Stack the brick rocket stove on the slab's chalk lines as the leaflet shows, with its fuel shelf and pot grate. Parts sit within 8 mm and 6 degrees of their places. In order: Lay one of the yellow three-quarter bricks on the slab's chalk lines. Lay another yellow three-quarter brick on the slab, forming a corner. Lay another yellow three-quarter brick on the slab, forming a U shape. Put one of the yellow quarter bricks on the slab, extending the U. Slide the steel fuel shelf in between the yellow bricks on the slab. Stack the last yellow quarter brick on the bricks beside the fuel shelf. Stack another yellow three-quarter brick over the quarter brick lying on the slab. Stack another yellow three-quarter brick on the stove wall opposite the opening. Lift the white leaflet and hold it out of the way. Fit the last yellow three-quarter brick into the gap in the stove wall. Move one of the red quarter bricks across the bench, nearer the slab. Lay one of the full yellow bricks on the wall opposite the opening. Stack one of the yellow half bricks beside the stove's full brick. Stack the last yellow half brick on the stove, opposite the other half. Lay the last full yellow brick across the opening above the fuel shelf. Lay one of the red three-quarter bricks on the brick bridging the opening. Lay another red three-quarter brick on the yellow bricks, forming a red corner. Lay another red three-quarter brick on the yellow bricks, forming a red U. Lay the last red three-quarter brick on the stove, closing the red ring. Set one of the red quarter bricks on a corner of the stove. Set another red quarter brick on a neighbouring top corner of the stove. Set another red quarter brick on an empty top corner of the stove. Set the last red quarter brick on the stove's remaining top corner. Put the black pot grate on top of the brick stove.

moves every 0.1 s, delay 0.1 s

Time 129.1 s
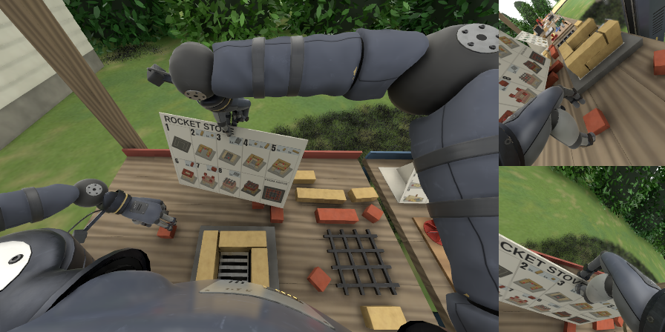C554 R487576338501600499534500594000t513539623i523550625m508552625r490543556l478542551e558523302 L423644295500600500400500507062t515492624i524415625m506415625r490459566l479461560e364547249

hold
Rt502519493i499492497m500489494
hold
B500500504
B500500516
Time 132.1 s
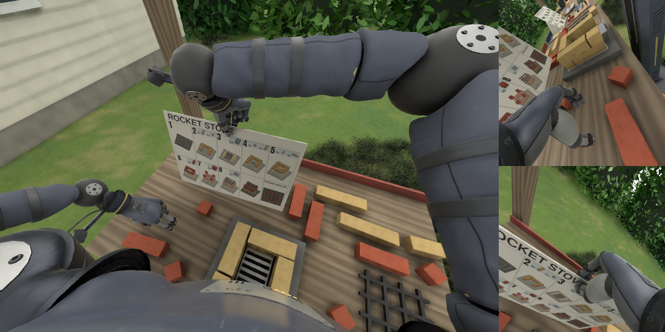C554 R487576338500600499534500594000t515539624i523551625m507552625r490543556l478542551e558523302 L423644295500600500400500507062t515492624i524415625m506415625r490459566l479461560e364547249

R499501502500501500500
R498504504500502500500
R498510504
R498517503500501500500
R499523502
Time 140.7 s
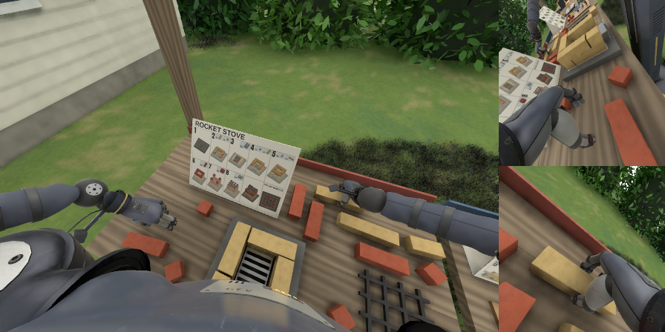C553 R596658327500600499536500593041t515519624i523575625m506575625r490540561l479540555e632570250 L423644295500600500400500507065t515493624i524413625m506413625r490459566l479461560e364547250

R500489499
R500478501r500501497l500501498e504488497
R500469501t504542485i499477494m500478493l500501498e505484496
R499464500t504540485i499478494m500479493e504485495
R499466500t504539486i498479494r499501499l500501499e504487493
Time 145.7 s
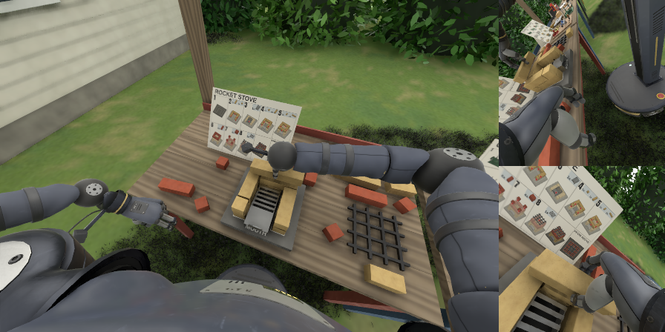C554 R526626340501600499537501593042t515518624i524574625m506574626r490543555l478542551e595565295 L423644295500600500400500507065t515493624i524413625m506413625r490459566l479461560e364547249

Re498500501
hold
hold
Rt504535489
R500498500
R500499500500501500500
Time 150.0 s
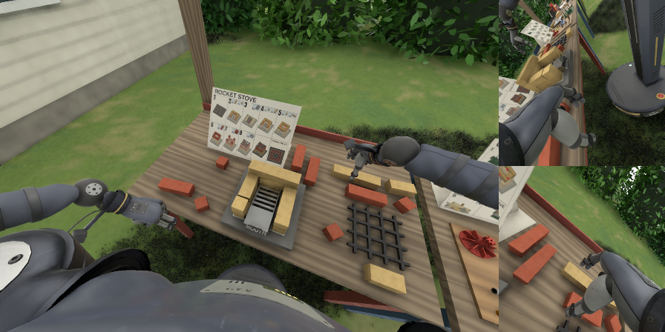C553 R600624342500600499533501595088t515495624i524598626m507598625r490540566l478539559e634557252 L423644295500600500400500507065t515493624i524413625m506413625r490459566l479461560e364547250

R564519501e504498487
R564519501500499499500
R563521501500498500500
R563523501
R563522502501499499500
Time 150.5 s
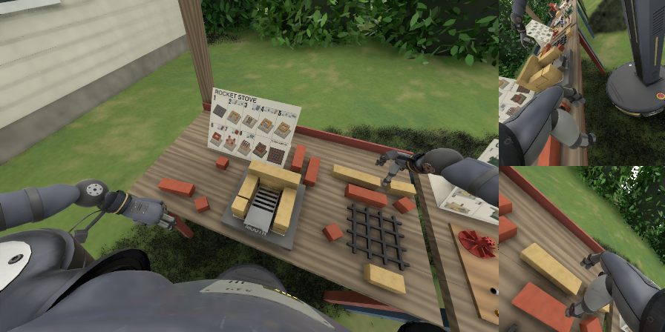C553 R636636343500600499530501595088t515495624i524598626m507598625r490540566l479539559e636559245 L423644295500600500400500507065t515493624i524413625m506413625r490459566l479461560e364547250

R558521501
R549518501500499499500
R537514501
R524510500500499500500
R513506500
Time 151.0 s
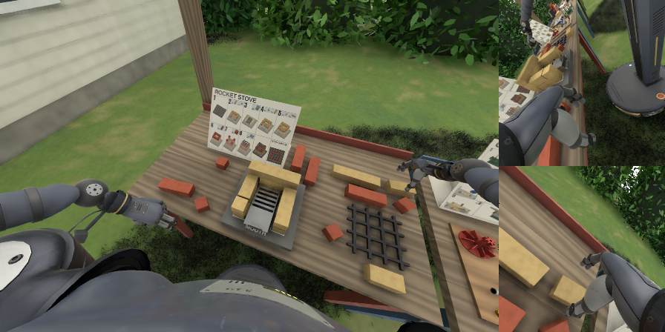C554 R665646343500600499529501596088t515495624i524598626m507598625r490540566l479539559e632567252 L423644295500600500400500507065t515493624i524413625m506413625r490459566l479461560e364547250

hold
hold
hold
hold
R500505498t500505500i500496500m500495500
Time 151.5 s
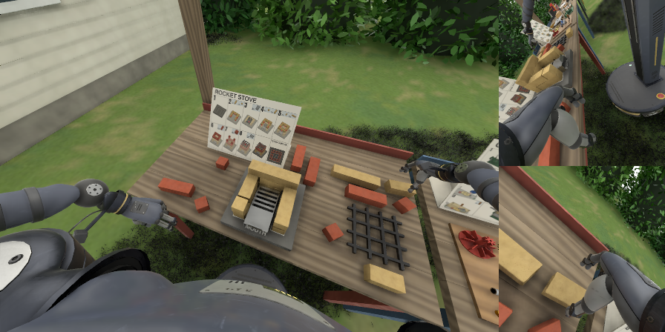C553 R668648343500600499528501596088t515495624i524598626m507598625r490540566l479539559e631569254 L423644295500600500400500507065t515493624i524413625m506413625r490459566l479461560e364547250

R499511496
R499515497
R500517499t500504500i500499500m500497500
R500517500t501519501i500491501m500490500r500500498l500501498
R499514500t500506500i500494500m500493500r500501500l500500501
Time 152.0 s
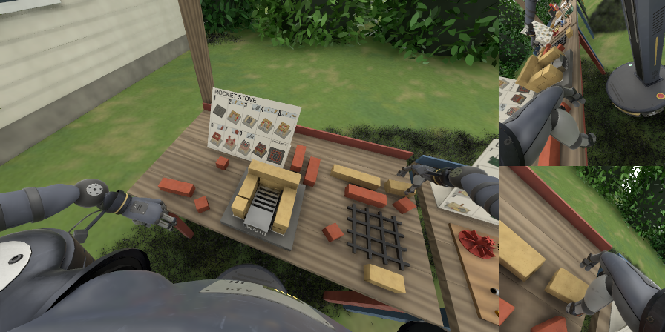C553 R668654342500600499528501596078t515501625i524594626m507593625r490540566l479539559e629573255 L423644295500600500400500507065t515493624i524413625m506413625r490459566l479461560e364547250

R500508500t500509499i500491499m500488500r500500501l500500501
R500503501t500494499i500493499m500488500r500500501
R500501501i500490499m500488500
Ri500488500m500489500
Rt500497500i500488500m500495500
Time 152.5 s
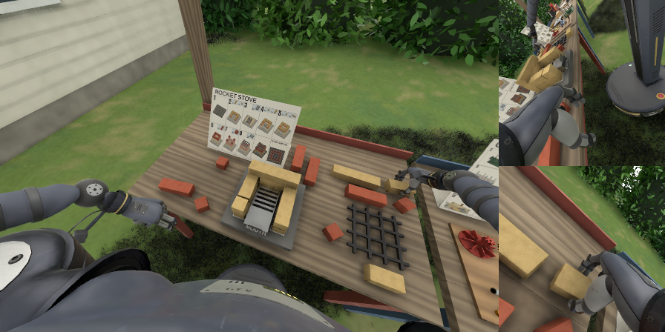C553 R668658342500600499528501596058t515505624i524581625m506576625r490540566l479539560e628576256 L423644295500600500400500507065t515493624i524413625m506413625r490459566l479461560e364547250

Ri500496500m500496500
Rt500503500i500498500m500499500
Rt501522499i499493498m499491497r500500498l500500498
Rt502539495i498484496m499484494r500500497l501500497
Rt503546488i498480493m499479491r500500497
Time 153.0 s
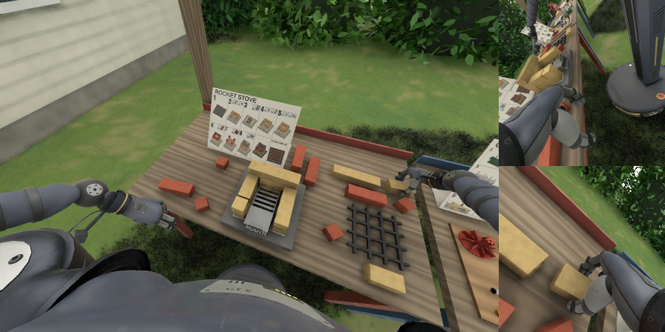C553 R668658342500600499528501596047t515507624i523570625m506569625r490540566l479539560e628576256 L423644295500600500400500507065t515493624i524413625m506413625r490459566l479461560e364547250

R500498500t503543489i498481494r500500497l501501497
R500493500t503545486i498477493m499475490r500500497e504491498
R500485500r500500497l500500498
R497472499500499500500r500500497l500500498
R490462498500497500500t502542488i498479493m501478490l500500498
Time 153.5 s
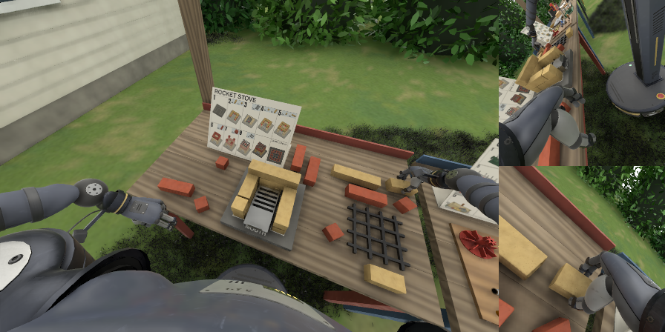C554 R668655342500600499528501596041t516511625i523568625m505567625r490540561l479540555e629572255 L423644295499600500400499507065t515493624i524413625m506413625r490459566l479461560e363547249

R479458495500494500500t501536491i498482494m501481492r500501497l500501498
R468459493500490500500t501530494i499485496m501484494l500501498
R455465491500486500500t500526496i499488497m499486495l500501498
R445472489500482500500t500523497i499490498m500488496r499501498
R439477488500480501500t500520498i499491498m499489496l500501499e506487481
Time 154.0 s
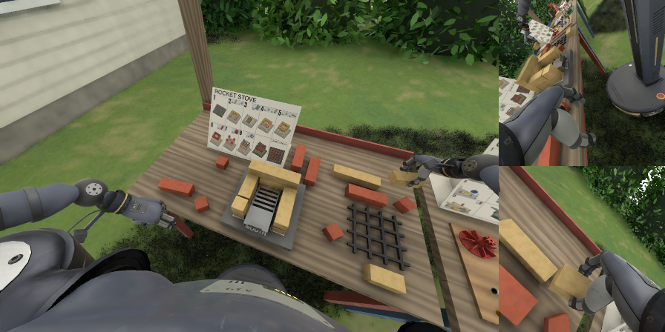C554 R654635339501600499514500599042t515510625i524567625m507567626r490541558l479541552e636560242 L423644295499600500400499507065t515493624i524413625m506413625r490459566l479461560e364547250

R437479488500480501500t500519498 Le500500500
R435480488500480501500t501526496i499489497m499486495r500502499
R435481488499479501500t502533493i498486495m499483493
R436483488499479500500t503538491i498483494m499481491
R435483488500480501500t503540490i497482494m499480491
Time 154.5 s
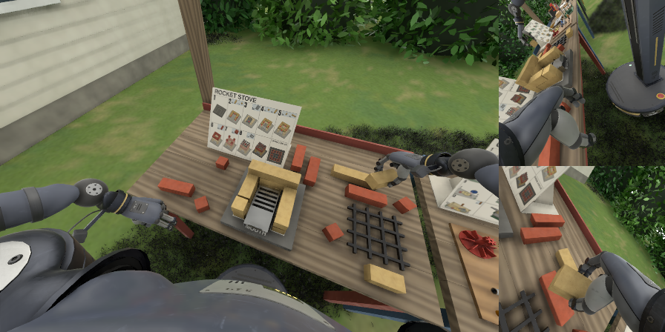C553 R623625333501600500480500598043t515510625i524567626m506567626r490542556l478542551e638554234 L423644295500600500400500507065t515493624i524413625m506413625r490459566l479461560e364547250

R434484487500479501500
R435485487500479500500i498483494
R435487488500479500500t503537492m499481492
R435488488499479501500t502533493i499485495m499483493
R434489488499480501500t502530494i498487496m499484494e493499530
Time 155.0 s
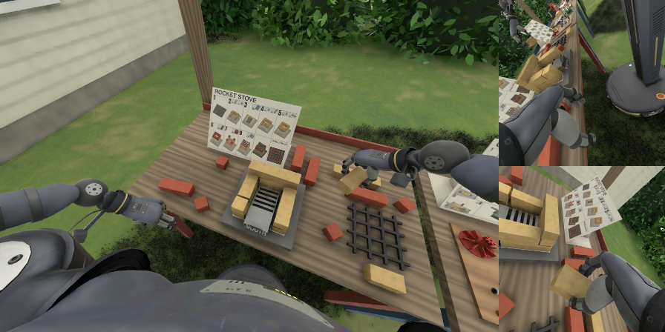C553 R584616326502600501440500580042t515510625i524567625m506567626r490543556l478542551e637554239 L423644295499600500400499507065t515493624i524413625m506413625r490459566l479461560e364547250

R435491488500480501500t502527495i498488496m500486494e489498536
R436495487500480500500t502525496i498489497m500486495e487501538
R438500487500480500500e483503541
R446505489500483501500t501529495i499487496m499485494
R457507491499486501500t501532494i499486496m499483493
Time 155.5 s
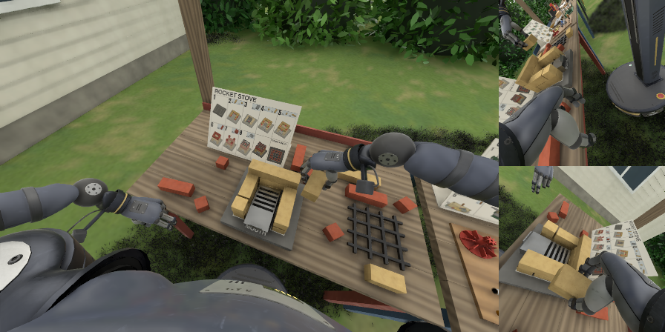C554 R548613319501600501414501552042t516510624i523567625m507567626r490543556l478542551e631554259 L423643295500600500400500507065t515493624i524413625m506413625r490459566l479461560e364547249

R471506494500490500500t501534493i498485495m499482492
R482505496500495500500t502535493i498484495
R492502498500498501500
R498499499
hold
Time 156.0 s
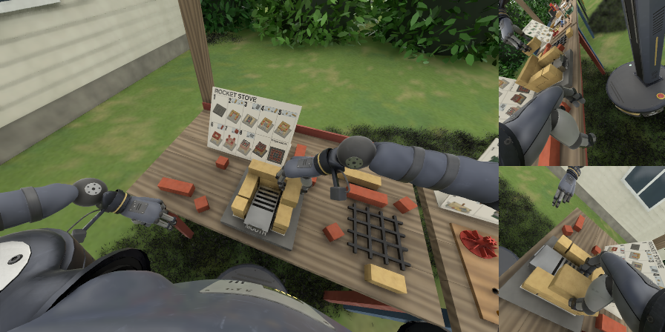C554 R534616316501600500407501537042t516510624i524567625m507567626r490543556l478542551e625557270 L423643295500600500400500507065t515493624i524413625m506413625r490459566l479461560e364547249

Rt502534493i498485495
R500499500
R500500501t502533494m499483493
R500502501
R500505501
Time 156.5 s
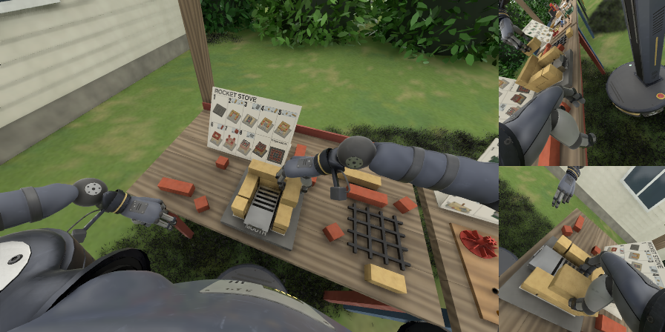C554 R533616316500600500407500537042t516510624i524567625m507567626r490543556l478542551e625557269 L423643295500600500400500507065t515493624i524413625m506413625r490459566l479461560e364547249

R500509500
R500513500
R500516500
R500517500
R500516499
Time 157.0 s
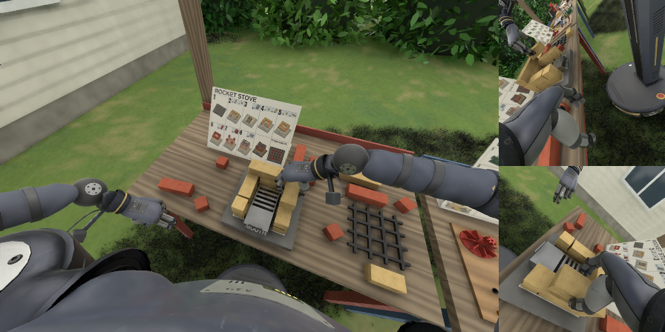C554 R533624317500600500407500537042t516510624i524567625m507567626r490543556l478542551e624560270 L423643295500600500400500507065t515493624i524413625m506413625r490459566l479461560e364547249

R500512499
R500509499t501525496i498489497m499487495
R500505500t500509499i499496499m500495498
Rt500499500i500501500m500501500
Rt500498500i500502500m500502500
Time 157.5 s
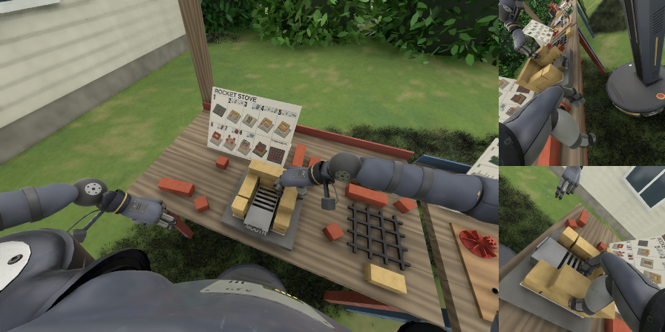C553 R533629317500600501407500537043t516508624i523567625m507567626r490543556l478542551e623564270 L423643295500600500400500507065t515493624i524413625m506413625r490459566l479461560e364547249

Rt500498500i500504500m500504500
Rt500497500i500505500m500505500
Rt500492500i500516500m500517500r500498504l501498502
Rt500487499i500521500m500522499l501498505
Rt500493500r500498507l500499504
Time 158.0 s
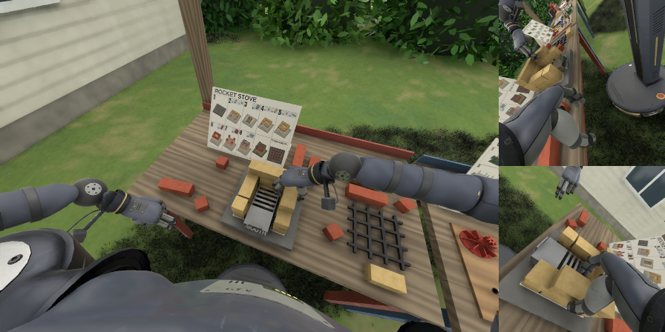C553 R533629317500600500407500537062t515502624i524578626m507579626r490542558l479541552e623564270 L423643295500600500400500507065t515493624i524413625m506413625r490459566l479461560e364547249

Rt500501500m499509500r500500504l500499503
Rt500506500i500503500m499502500r500500502
R501494500t500505500r500500502l500500502e500493501
R502486500500501500500r500500502l500500502
R508479500500503500500
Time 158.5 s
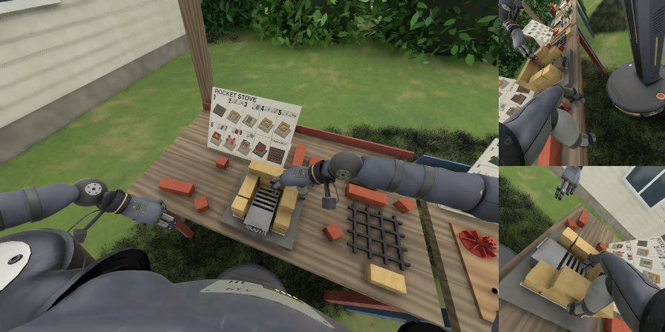C554 R534628317500600500407500537076t515501624i524592625m506592625r490541563l478539557e623563270 L423644295500600500400500507065t515493624i524413625m506413625r490459566l479461560e364547249

R517475500500506500500t500505500i500496500m500496500r500499502l501500503
R530474500500511500500t500507501i500497500m500497500l501500502
R543477499500516500500t500522499i499490500m500490499r500500499l501500499
R554487495500520500500t500505500i500498500m500498500r500500501l500499500
R560498491499524500500t500516498i500491500m500491499r500500499l500500499
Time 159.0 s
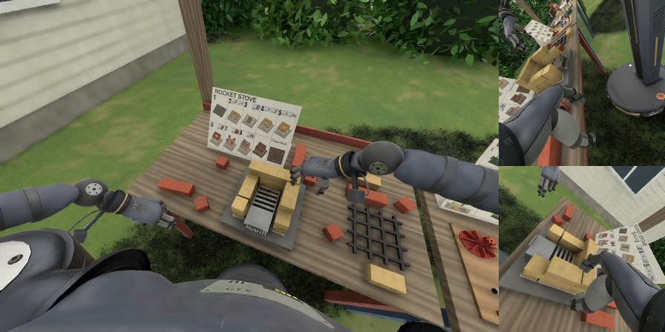C554 R550615316500600501417500556056t515514624i523586625m506585625r490540565l479539559e631556258 L423644295500600500400500507065t515493624i524413625m506413625r490459566l479461560e364547249

R561508486499526500500t500490500i501503500m500503501r500500502l500500501
R559514481500527499500r500500501
R555518474500528499500
R550521468500528500500
R545524462500527500500
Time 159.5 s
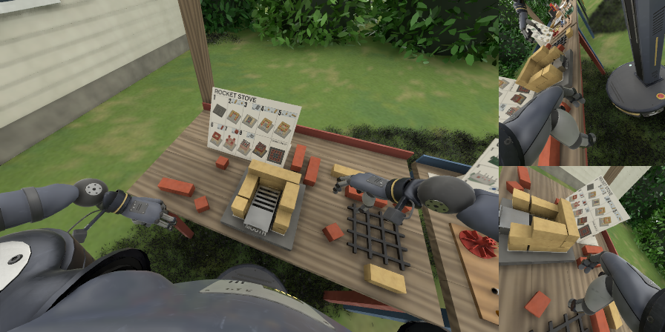C554 R582622305500600500455500590065t515507624i524587626m506587626r490540566l479539559e639554225 L423644295500600500400500507065t515493624i524413625m506413625r490459566l479461560e364547249

R541526457500527499500
R536526453500527499500e490487452
R530526450500526500500e487489455 Le499502498
R525526448500524500500e485492459
R520525448500523500500e484494461
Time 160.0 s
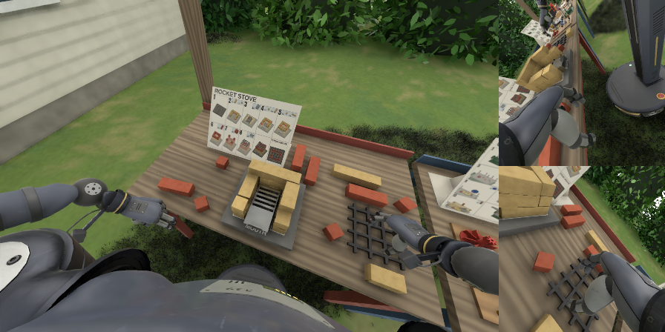C554 R602636280500600500505500600066t515507624i524588625m506587626r490540566l479539559e634548196 L423643295500600500400500507065t515493624i524413625m506413625r490459566l479461560e364547249

R515523452499520500500e484498467
R511519461499515499500e488498478
R507513473500510499500e494495491
R504508483500506500500e497495496
R502504492499503500500e500496499
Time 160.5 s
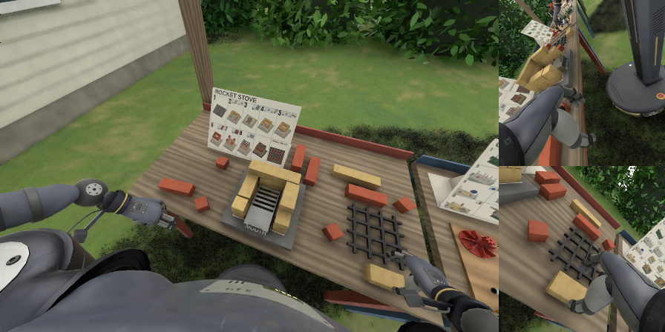C553 R608646259500600500534500594066t515507624i524588625m506587626r490540566l479539559e627546181 L423644295500600500400500507065t515493624i524413625m506413625r490459566l479461560e364547250

hold
hold
hold
R500506500
R500513500e507506511
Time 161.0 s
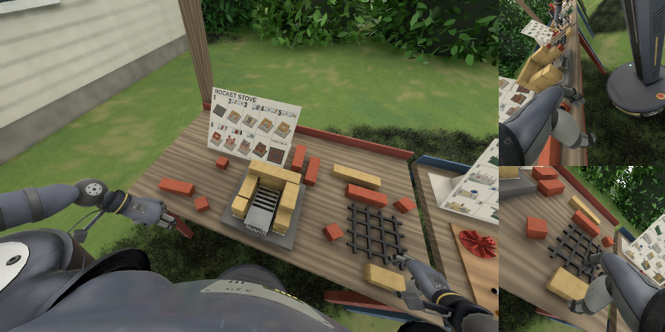C553 R609647257500600499535501594066t515507624i524588625m506587626r490540566l479539559e627545181 L423644295500600500400500507065t515493624i524413625m506413625r490459566l479461560e364547249

R500517500e510507519
R501520500t500505500i500496500m500496500e512506521
R500518500t500513500i500488500m500488500e510508522
R500514500t500513500m500488500e508506518
R500508500t500511500i500488500m500488500e505503512
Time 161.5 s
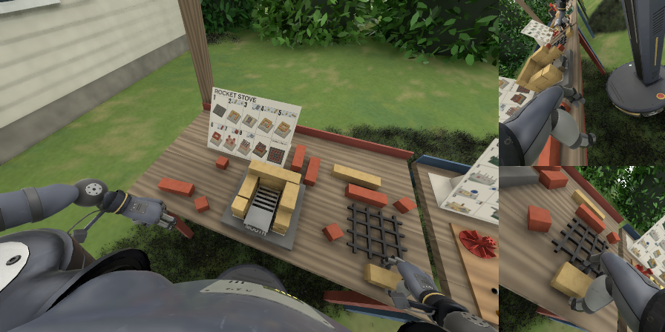C554 R609657257500600499535501594051t515514624i524580626m506580626r490540566l479539559e632548190 L423644295500600500400499507065t515493624i524413625m506413625r490459566l479461560e364547249

R500504500t500501500i500494500m500494500e502502508
R500502499t501507499i499496499m500496498r500500499e501500505
R500502499500500500500t502525494i498489497m500489495r500500497l500500498
Rt504541486i498481495m500481492l501500497
Rt504543484i498479495m499479493r500500497
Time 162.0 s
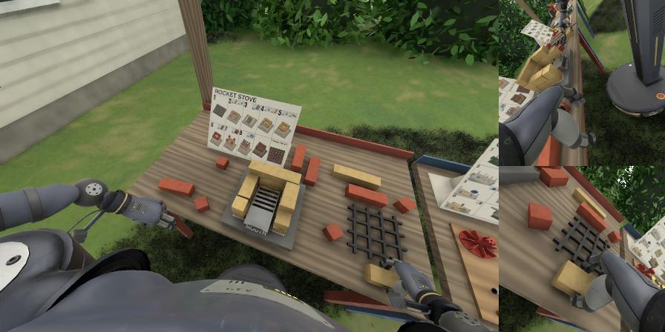C554 R609658257500600499535500594043t515518624i524575625m506575625r490540564l479539558e634549194 L423644295500600500400500507065t515493624i524413625m506413625r490459566l479461560e364547249

Rt505543483i498477494m499477492r500500497l501501497
Rr500500497
R500499500i498476494r500500497l500500498
R500493500r500500497l500500498
R500485501e495490490
